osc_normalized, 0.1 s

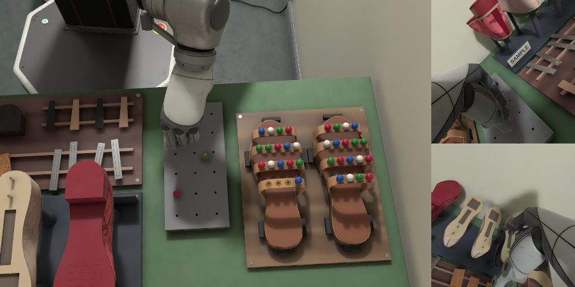R 630 55 301, 0 0 -100, 100 0 0, 104, tips 9 -10 133, 25 112 135, 7 113 135, -11 113 131. L 531 382 36, 7 0 -100, -99 12 -7, 0, tips 18 -39 122, 19 -60 124, 7 -48 74, -11 -44 65. Base. Camera 862 483 839, -37 -5 -93, -9 100 -2

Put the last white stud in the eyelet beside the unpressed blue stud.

[0.000, 0.000, 0.000, 0.000, 0.000, 0.000, -1.00, 0.000, 0.000, 0.000, 0.000, 0.000, 0.000, 0.000, 0.000, 0.000, 0.000, 0.000, 0.000, 0.047, 0.094, 0.053, 0.000, 0.000, 0.000, 1.00, 0.000, 0.000, 0.000, 0.000, 0.000, 0.000, 0.000, 0.000, 0.000, 0.000, 0.000, 0.000, 0.000, 0.000, 0.000]
